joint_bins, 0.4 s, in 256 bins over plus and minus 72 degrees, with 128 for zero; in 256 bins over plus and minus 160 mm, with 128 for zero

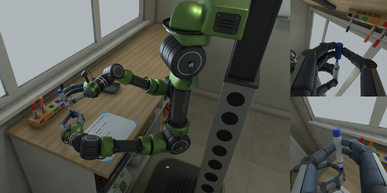R joints -45 17 104 42 -52 64, 537 290 999, 78 58 -25, 59 -80 -1, 9, tips 0 -14 144, 12 12 145, -12 12 145. L joints 39 -9 111 70 -57 -147, 519 285 900, 60 -80 0, 78 58 -25, 9, tips 0 13 143, 12 -13 146, -12 -13 146. Torso joints 518. Base. Camera -69 916 1583, 30 -76 -57, -92 -39 4

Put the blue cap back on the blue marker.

128 124 126 131 132 123 0 128 128 128 128 128 128 128 128 128 128 128 128 128 128 128 0 128 128 128 128 128 128 128 128 128 128 128 128 128
